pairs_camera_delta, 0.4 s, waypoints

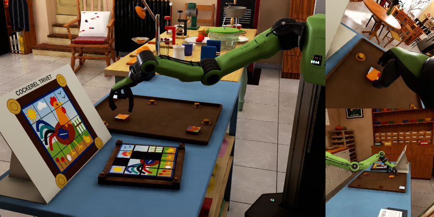R -162 -2 1487, -1 93 37, -93 -14 34, 56, tips 15 11 124, 24 82 125, 6 82 125, -10 40 66. Base. Camera 605, 1 -93 -37

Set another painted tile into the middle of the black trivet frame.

position x=-1 y=+32 z=+10 rotation rx=-0.1 ry=-0.3 rz=-0.2 grip=+1 index index_x=+0 index_y=+0 index_z=+0 middle middle_x=+0 middle_y=+0 middle_z=+0 ring ring_x=+0 ring_y=+0 ring_z=-1
